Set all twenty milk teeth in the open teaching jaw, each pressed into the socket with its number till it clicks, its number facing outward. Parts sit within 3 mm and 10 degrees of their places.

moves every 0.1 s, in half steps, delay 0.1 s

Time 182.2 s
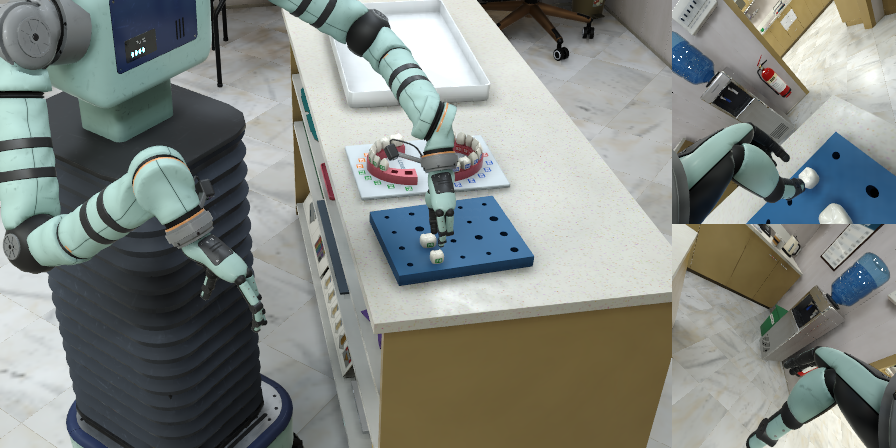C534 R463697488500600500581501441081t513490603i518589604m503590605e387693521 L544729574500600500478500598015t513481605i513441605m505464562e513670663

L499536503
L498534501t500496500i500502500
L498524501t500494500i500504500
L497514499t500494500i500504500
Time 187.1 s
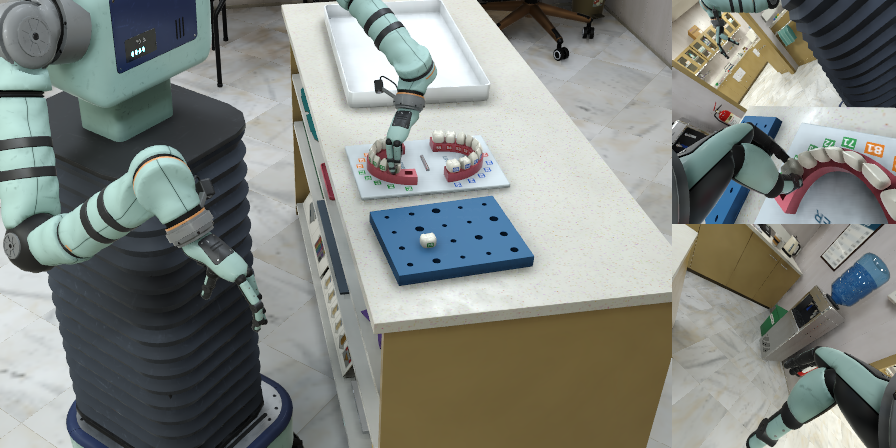C534 R463697488499600500581501441081t513490603i518589604m503590605e387693521 L529736649500600500529500596009t513476605i513444605m506464554e494654713

L497480502t500502500i500497500
L497464507
L502470518t500503500i500499500m500500503
L505486528m500500505
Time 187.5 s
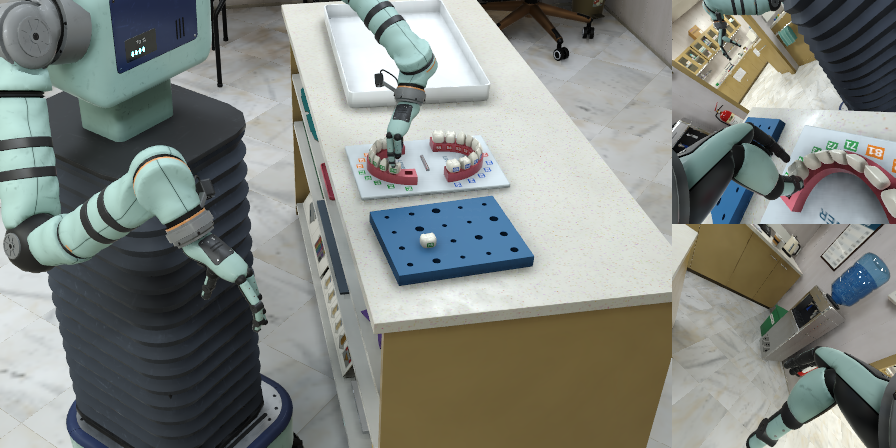C534 R463697488499600500581501441081t513490603i518589604m503590605e387693521 L530731651500600500529500596012t513478605i513442605m506464555e494650715

L503500519m500500505
L499512506m500500505
L498518501m500499503
L498522501m500500502
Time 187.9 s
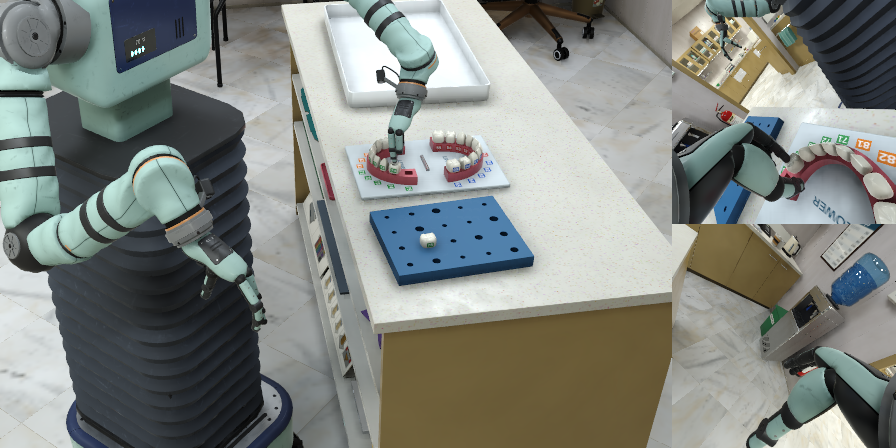C534 R463697488500600500581500441081t513490603i518589604m503590605e387693521 L530732653500600499529501596013t512480605i513443605m506464561e493651715

hold
L499520506i499496502m500500501
hold
Li499494502
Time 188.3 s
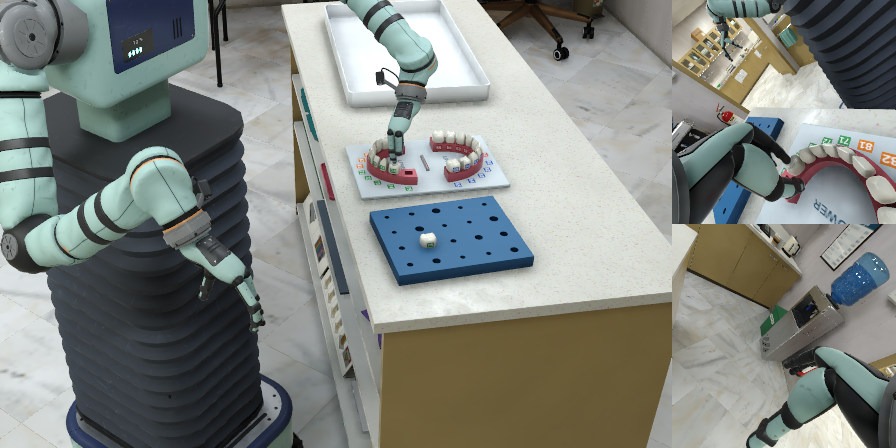C534 R463697488500600500581500441081t513490603i518589604m503590605e387693521 L530732652500600498529502596012t512480605i513446604m506464562e493652715

L500516507t500502499i499491502
L500494507t500503499i499488502
L501470502t500503500i499487502
L505462472502494499500i500494500
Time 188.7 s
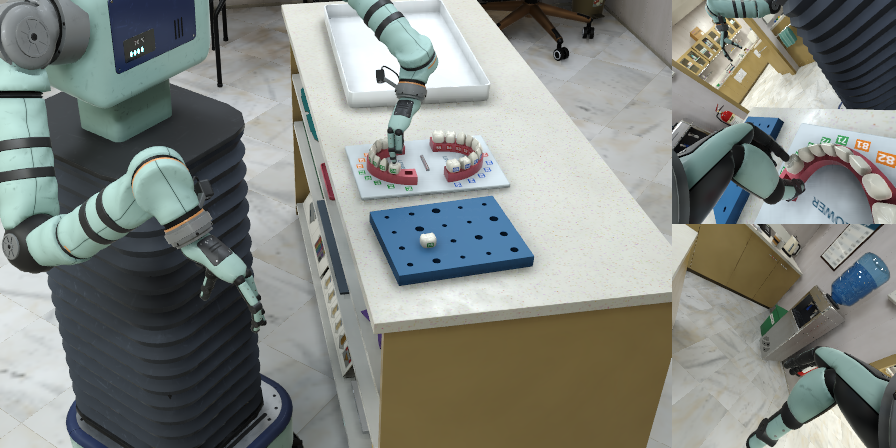C534 R464697488499600500581501441081t513490603i518589604m503590605e387693521 L531730653500600500529501596020t512482604i512435606m506464562e494649716

L507468442502486499500i500502499
L509478410500480500500i500504499
L515484383500474500500i500504500
L520490373499472498500
